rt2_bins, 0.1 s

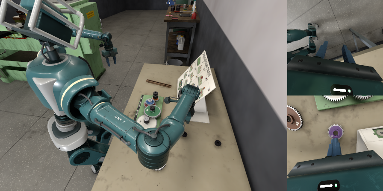R 381 -431 99, -4 8 -100, 73 69 3, 0. L 419 292 132, 0 0 -100, 100 0 0, 46. Base. Camera -33 -674 687, 47 59 -66, 77 -64 -3

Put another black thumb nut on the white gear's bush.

0 134 118 122 135 134 111 254 128 128 128 128 128 128 147 128 128 128
